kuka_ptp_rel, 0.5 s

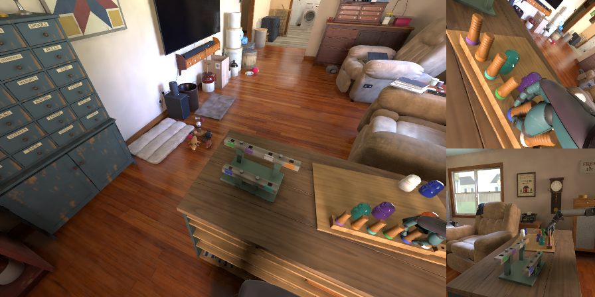R joints 85 81 81 75 -48 61 -58, 512 -335 70, 0 0 -100, 80 60 0, 17, tips 15 31 124, 24 61 124, 7 65 125, -9 40 61, -20 39 55. Torso joints 625. Base. Camera 17 185 736, 66 30 -69, 41 -91 0

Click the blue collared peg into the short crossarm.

PTP_REL {A1 0.00, A2 -4.02, A3 2.18, A4 -0.66, A5 2.59, A6 3.12, A7 1.45}
GRIP(2.4)
SET_thumb({thumb_x -0.1, thumb_y -6.7, thumb_z 3.4})
SET_index({index_x 0.9, index_y 4.5, index_z 1.4})
SET_middle({middle_x -0.6, middle_y 3.8, middle_z 1.2})
SET_ring({ring_x 0.0, ring_y 0.9, ring_z -2.5})
SET_little({little_x -0.7, little_y -0.4, little_z -2.1})
